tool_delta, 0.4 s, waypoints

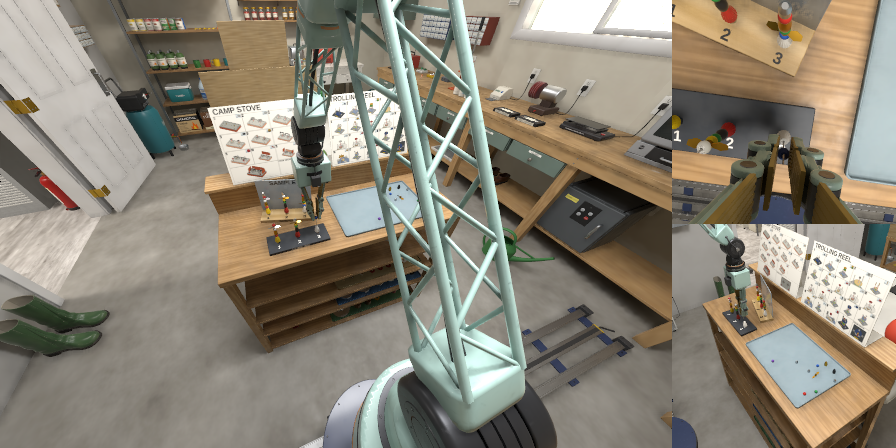R -84 607 680, 0 100 -1, 94 0 34, 12. Camera 1582, 0 70 71, 100 0 0

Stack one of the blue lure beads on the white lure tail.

R501500542501501500515
